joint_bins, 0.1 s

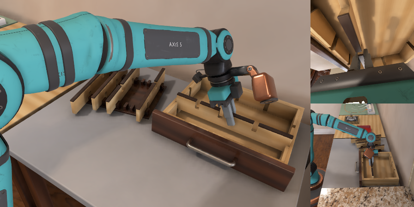R joints 23 7 100 -26 68 84, 654 -354 78, -6 -42 -91, 99 -15 0, 12. Camera 18 -369 588, 73 29 -62, 40 -92 4

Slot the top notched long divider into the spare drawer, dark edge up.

128 129 130 128 126 129 0
